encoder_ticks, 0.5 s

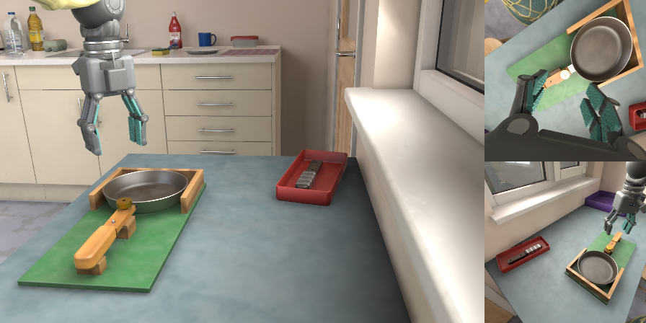R joints 157 37 33 119 -47 -68 108, 597 -205 186, 1 0 -100, 88 47 1, 70. Torso joints 403. Camera 717 -999 409, 13 93 -33, 99 -14 -3
3836,2469,2428,3401,1514,1277,3282,70,403

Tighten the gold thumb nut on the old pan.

3834,2469,2426,3401,1513,1278,3281,70,403
